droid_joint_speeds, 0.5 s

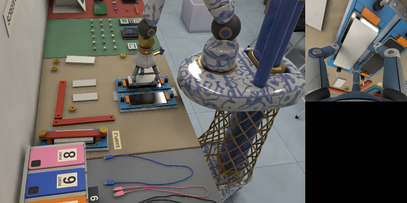R joints 22 28 14 138 -26 16 -75, 357 -50 47, 0 -1 -100, 0 100 -1, 66, tips 0 -46 147, 33 20 146, -33 20 146. Torso joints 580. Base. Camera 584 1027 892, -19 -73 -66, -98 19 7

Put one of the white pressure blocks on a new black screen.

[-0.06, 0.06, -0.06, 0.00, -0.04, -0.06, 0.04, 0.54, 0.000, -0.027, 0.004, 0.007, 0.017, 0.002, -0.006, 0.016, 0.002, 0.000, 0.000, 0.000, 0.000]
